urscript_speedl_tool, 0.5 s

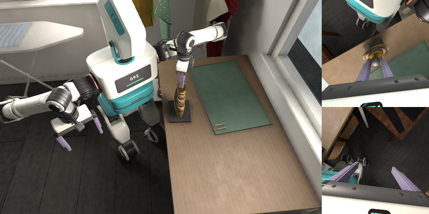R -328 775 414, 0 100 0, -82 0 -57, 128. L 93 805 747, 0 100 0, 26 0 97, 32. Base. Camera 1866, -1 80 59, 100 2 0

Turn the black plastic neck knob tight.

speedl(in_tool([0.000, 0.000, 0.000, 0.00, 0.00, 0.00]), a=5) # right
rq_move(0) # right
speedl(in_tool([0.000, 0.001, 0.000, 0.00, 0.01, 2.02]), a=5) # left
rq_move(219) # left
set_base([0.000, 0.000, 0.000])
